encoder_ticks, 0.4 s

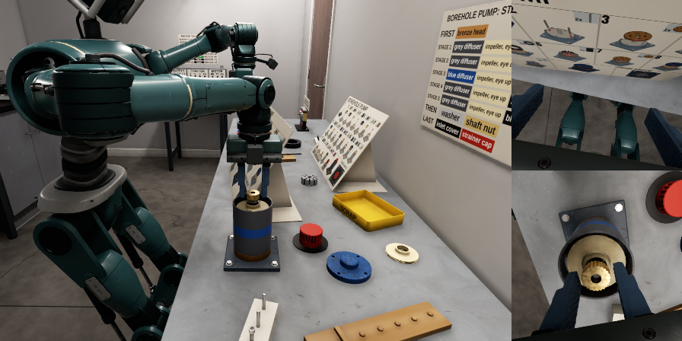R joints 98 54 -99 109 -86 87 143, 434 -237 167, -1 -1 -100, 100 4 -1, 36. L joints 115 33 -98 107 -68 89 -108, 404 101 280, 0 0 -100, 0 -100 0, 110. Torso joints 416. Base. Camera 433 -847 457, 1 93 -37, 100 0 1
3159,2664,924,3292,1064,3035,3671,36,3361,2424,927,3268,1272,3064,825,110,416,0,0,2048

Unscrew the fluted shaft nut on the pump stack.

3180,2663,905,3291,1078,3026,3939,36,3365,2424,930,3264,1277,3068,823,110,412,0,0,2048
